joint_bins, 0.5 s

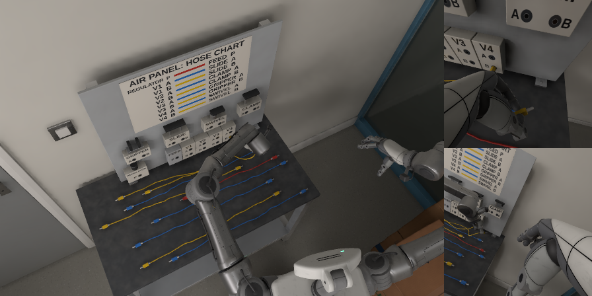R joints 63 96 -11 108 -71 81 -152, 455 -298 396, 16 24 -96, 94 27 23, 104, tips 9 -10 133, 25 112 135, 6 113 135, -11 113 131. L joints 102 41 -95 74 -93 57 -59, 756 12 96, 17 -59 -79, -64 -67 37, 0, tips 18 -40 122, 19 -62 123, 7 -48 68, -11 -46 60. Torso joints 530. Base. Camera -90 383 1598, 49 -11 -87, -17 -98 2

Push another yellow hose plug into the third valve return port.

127 128 128 128 128 128 128 255 128 128 128 128 128 128 128 128 128 128 128 128 121 162 133 158 141 130 182 0 127 128 128 128 128 127 128 128 128 128 128 128 128 128 128 128
